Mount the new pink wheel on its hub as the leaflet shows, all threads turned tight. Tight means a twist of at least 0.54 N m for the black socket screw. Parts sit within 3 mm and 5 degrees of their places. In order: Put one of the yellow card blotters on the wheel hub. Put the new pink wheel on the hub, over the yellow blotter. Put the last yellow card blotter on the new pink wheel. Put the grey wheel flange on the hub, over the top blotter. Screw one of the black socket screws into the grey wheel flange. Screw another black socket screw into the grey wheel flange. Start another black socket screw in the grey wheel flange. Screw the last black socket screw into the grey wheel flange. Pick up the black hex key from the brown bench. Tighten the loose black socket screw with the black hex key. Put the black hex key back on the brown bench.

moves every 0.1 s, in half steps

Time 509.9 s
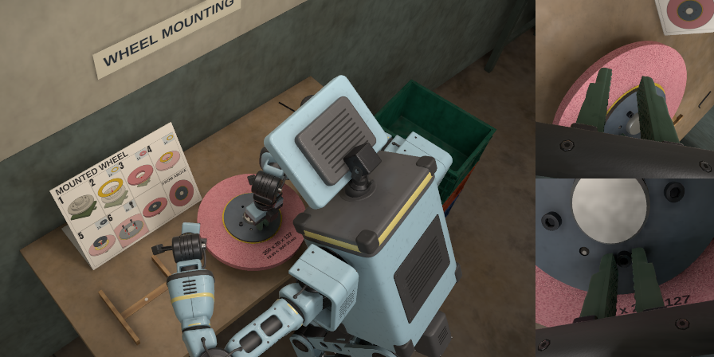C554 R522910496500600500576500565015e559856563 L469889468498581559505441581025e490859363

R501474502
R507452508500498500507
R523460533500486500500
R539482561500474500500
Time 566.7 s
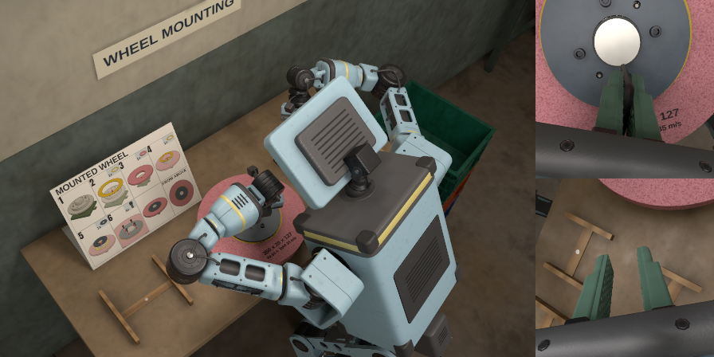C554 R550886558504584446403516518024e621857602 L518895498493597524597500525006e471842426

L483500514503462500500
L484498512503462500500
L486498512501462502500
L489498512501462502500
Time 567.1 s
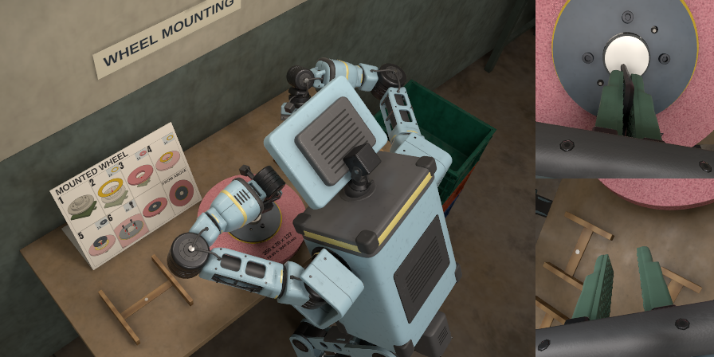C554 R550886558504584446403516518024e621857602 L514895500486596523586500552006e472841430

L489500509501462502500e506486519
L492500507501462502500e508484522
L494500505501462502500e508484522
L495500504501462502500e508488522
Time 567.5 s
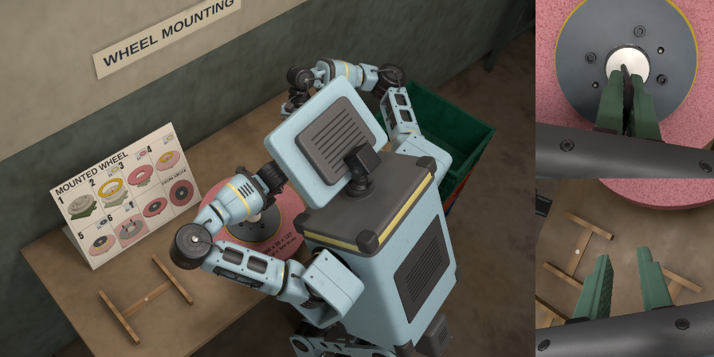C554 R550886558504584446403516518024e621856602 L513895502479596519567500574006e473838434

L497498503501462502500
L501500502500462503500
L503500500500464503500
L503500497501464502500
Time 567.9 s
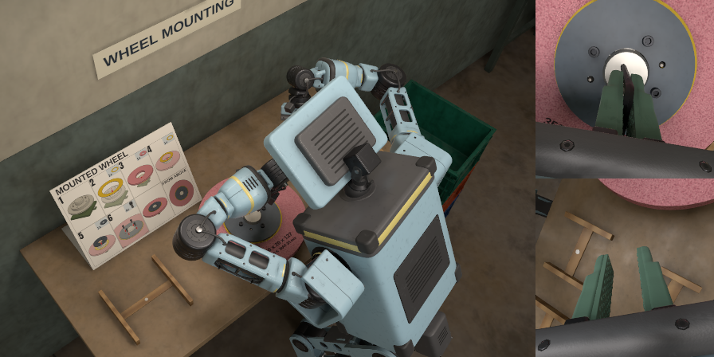C554 R550886558504584446403516518024e621857602 L513895502473596512544501590006e475836440

L505500496501462502500
L506500495500462503500
L509502495500462503500
L509502492501462502500
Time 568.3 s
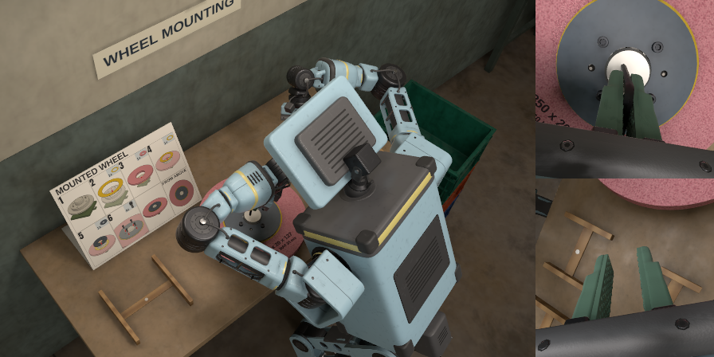C554 R550886558504584446403516518024e621857602 L514895501469595504516501599006e477834445

L513500491501462502500
L515500490500462503500e512488524
L516502488500462503500e514486522
L516502488498462501500e510490518
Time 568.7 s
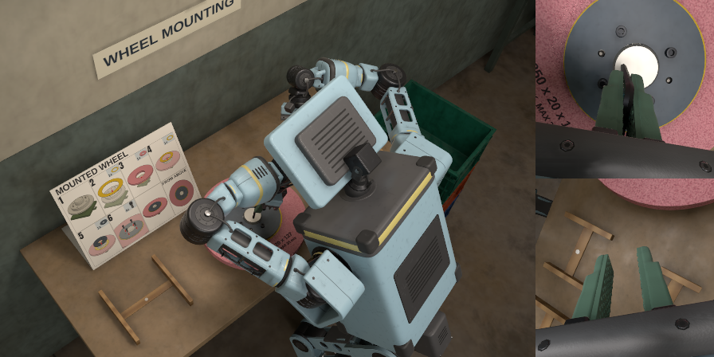C554 R550886558504584446403515518024e621856602 L517895499468595496488500599006e480832449

L518502487498462501500e511492519
L518500487500464503500
L519502489500466503500
L516502488501472502500
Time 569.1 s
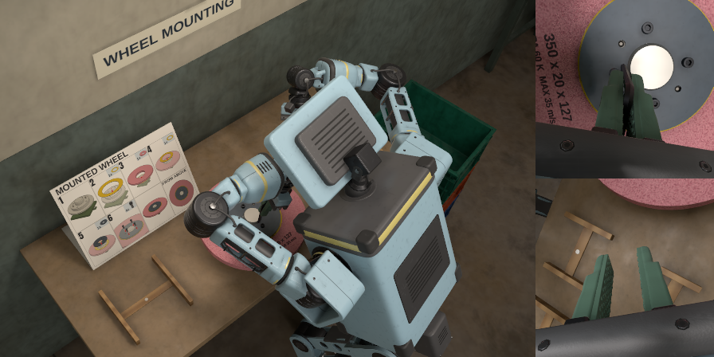C554 R550886558504584446403516518024e621856602 L521895497469594486461500592006e482831453

L510500494500480500500
L505500496500490500500
L502500499
L500500500500500500500
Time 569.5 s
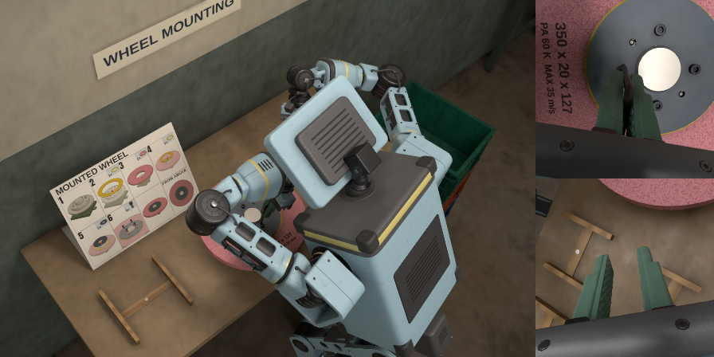C554 R550886558504584446403516518024e621856602 L522895496470594484453500588006e482831454

hold
hold
L503504500500504500500
L504508502500506500500
L503508500500506500500
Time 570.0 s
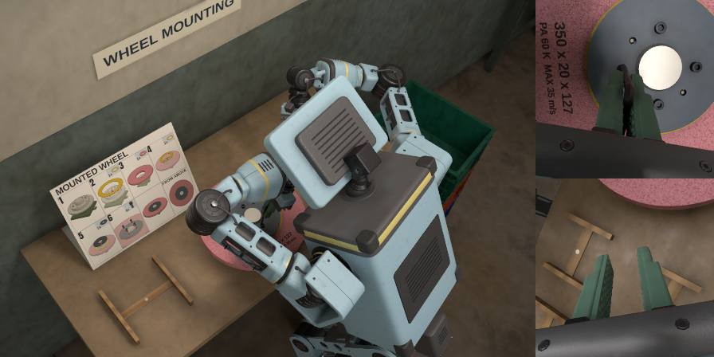C554 R550886558504584446403516518024e622856602 L523896496470594484454500589006e483831455

L500506500
L500506500
L500506500
L500506500
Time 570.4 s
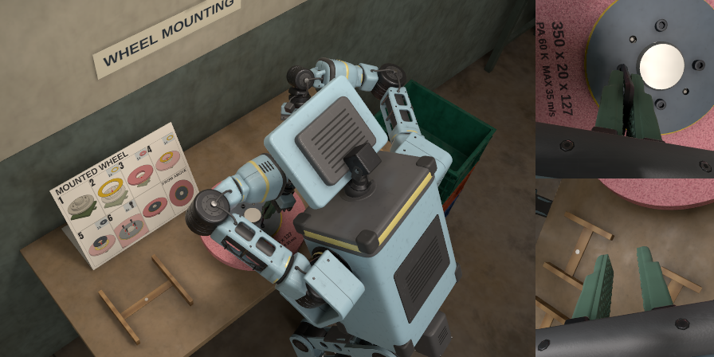C554 R550886558504584446403516518024e622856602 L523898496470594485456500590006e482832455

L500506500
L500500500
hold
hold
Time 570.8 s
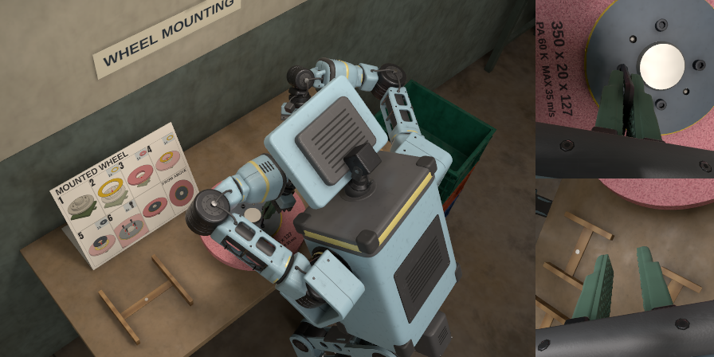C554 R550886558504584446403516518024e622856602 L523898496470594485456500590006e482832455

hold
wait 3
L503500500501500502500
L504502502
L503504503
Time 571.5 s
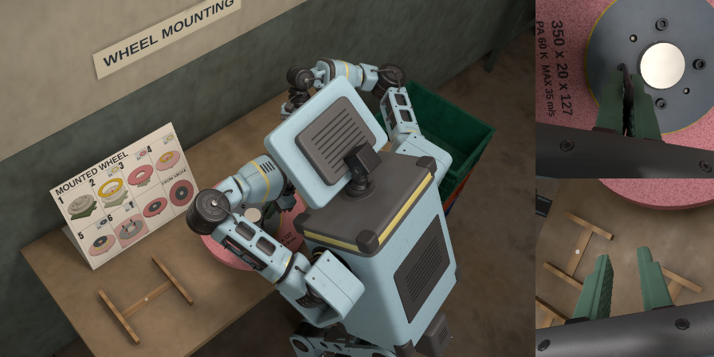C554 R550886558504584446403516518024e621856602 L523898496469594485456499590006e483832456

L503504503
L504504502
L504504502
L504504502
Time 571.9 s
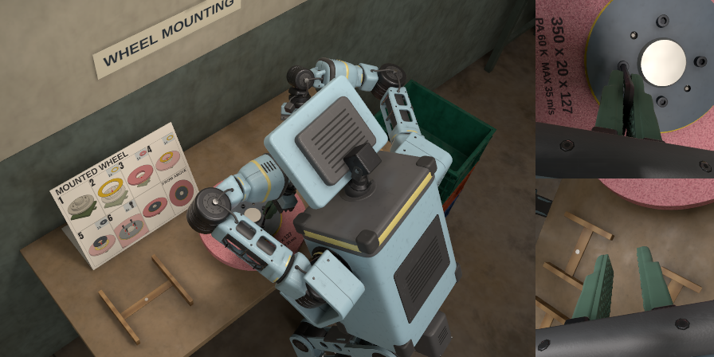C554 R550886558504584446403516518024e621856602 L524898496469594485456499590006e483832457

L503500503
L501500502502500496500
L500502500505500490500
L496502498507500486500
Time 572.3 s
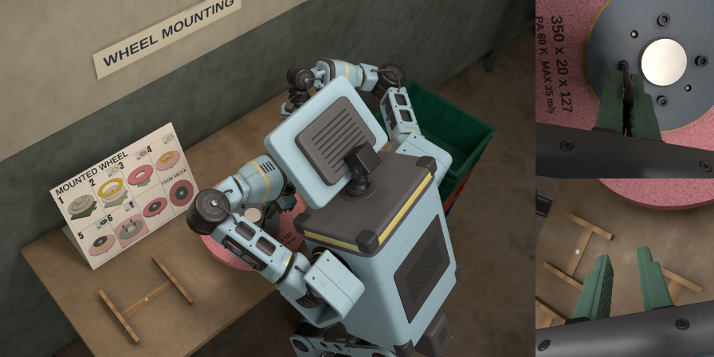C554 R550886558504584446403516518024e621856602 L524898496471595486456499590006e482833455

L495504497508500485500
hold
L498502501
hold
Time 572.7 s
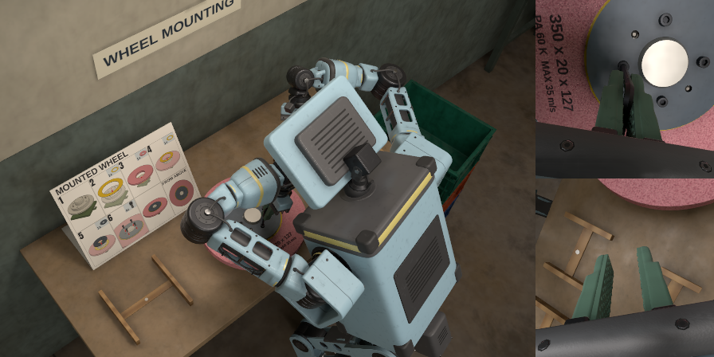C554 R550886558504584446403516518024e622856602 L523899496477597489456499590006e479835451

hold
L500502500502500499500
hold
hold
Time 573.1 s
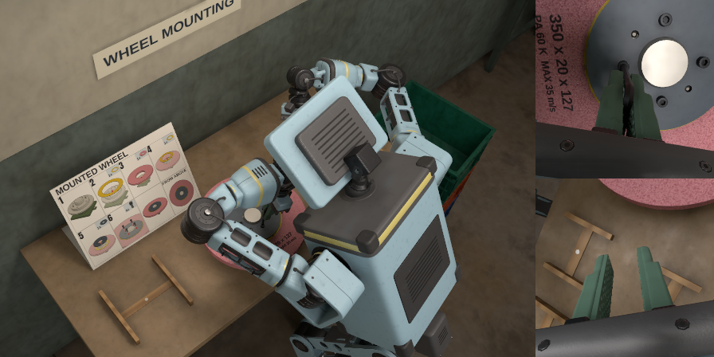C554 R550886558504584446403516518024e622856602 L523899496477597489455499590006e479835451

L500502500500508500500
L500502500500516500500
L499502498502520499500
L499502498500522497500
